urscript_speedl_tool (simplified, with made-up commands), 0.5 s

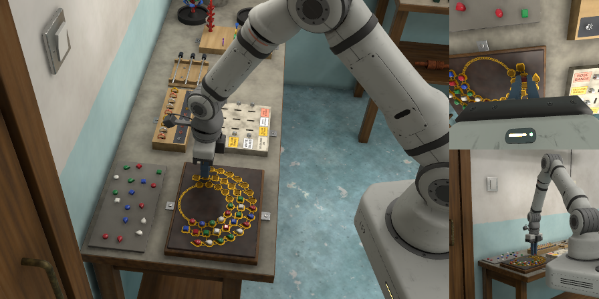R -16 943 876, -1 100 0, 11 0 99, 11. Base. Camera 995, 2 70 71, 100 -3 0

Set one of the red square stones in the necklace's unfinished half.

speedl(in_tool([-0.001, 0.000, 0.028, -0.02, -0.02, 0.00]), a=5)
rq_move(255)
set_base([0.000, 0.000, 0.000])
